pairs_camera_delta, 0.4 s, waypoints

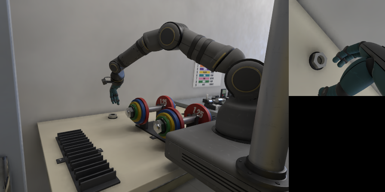R -152 34 899, 16 97 16, -45 -7 89, 52, tips 13 7 104, 20 71 105, 6 72 105. Base. Camera 301, 4 -98 -18

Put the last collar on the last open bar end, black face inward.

position x=-23 y=+38 z=+48 rotation rx=+0.9 ry=+2.1 rz=+12.2 grip=+1 thumb thumb_x=+0 thumb_y=+0 thumb_z=+0 index index_x=+0 index_y=+1 index_z=+0 middle middle_x=+0 middle_y=+0 middle_z=+0 | base forward=+0 left=+0 turn_left=+0.0
